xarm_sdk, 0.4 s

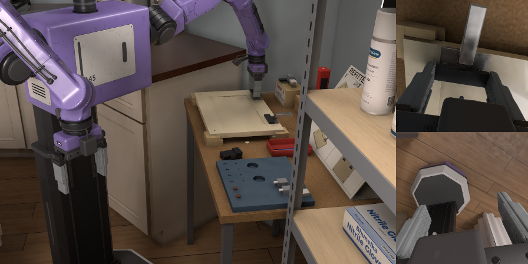R 340 -250 981, 0 0 -100, -1 -100 0, 94. L 106 749 850, 0 0 -100, 77 -64 0, 70. Base. Camera 1145 -757 1548, -60 67 -44, 74 67 1
right.set_servo_cartesian([340.4, -249.9, 980.7, -179.9, 0.1, -0.4])
right.set_gripper_position(850)
left.set_servo_cartesian([105.6, 749.4, 849.7, -180.0, 0.3, 50.1])
left.set_gripper_position(636)
base.move(0.0, 0.0, 0.0)

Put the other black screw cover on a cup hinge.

right.set_servo_cartesian([340.5, -250.2, 980.6, -179.9, 0.1, -0.4])
left.set_servo_cartesian([105.1, 749.5, 836.2, -179.9, 0.2, 50.1])
left.set_gripper_position(546)
